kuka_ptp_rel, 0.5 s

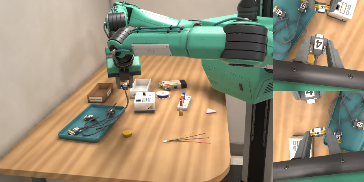R joints 116 48 -101 114 110 -77 -4, 526 -161 180, 9 23 -97, 93 -36 0, 30. L joints 110 18 -102 88 134 -64 -53, 556 -83 179, -21 -49 -85, -92 40 0, 32. Torso joints 471. Base. Camera 1000 885 557, -42 -83 -36, -88 47 -7

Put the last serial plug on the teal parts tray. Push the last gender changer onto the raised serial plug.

R: PTP_REL {A1 -0.02, A2 0.05, A3 0.00, A4 -0.01, A5 0.00, A6 0.01, A7 -0.05}
R: GRIP(20.2)
L: PTP_REL {A1 -0.02, A2 -1.31, A3 0.27, A4 -0.46, A5 -0.56, A6 0.91, A7 2.09}
L: GRIP(0.0)
